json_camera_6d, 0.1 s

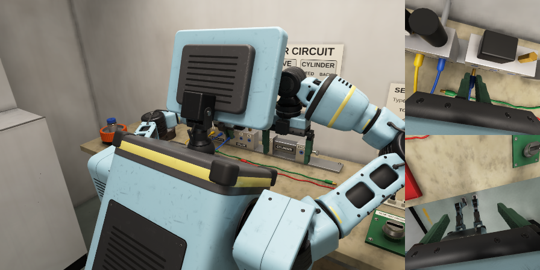R 239 54 792, 7 91 40, 79 20 -59, 110. L 138 4 1391, 32 68 66, 79 20 -58, 14. Base. Camera 647, -7 -91 -40
{"right": {"position": [0.239, 0.054, 0.792], "rotation": [0.614, -0.354, 0.705, 0.786, 0.196, -0.586], "gripper": 0.110}, "left": {"position": [0.138, 0.004, 1.391], "rotation": [0.528, -0.702, 0.477, 0.788, 0.196, -0.583], "gripper": 0.014}, "base": [0.000, 0.000, 0.000]}

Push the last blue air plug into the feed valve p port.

{"right": {"position": [0.239, 0.054, 0.792], "rotation": [0.614, -0.354, 0.705, 0.786, 0.195, -0.586], "gripper": 0.110}, "left": {"position": [0.142, 0.006, 1.397], "rotation": [0.529, -0.702, 0.477, 0.788, 0.196, -0.584], "gripper": 0.000}, "base": [0.000, 0.000, 0.000]}
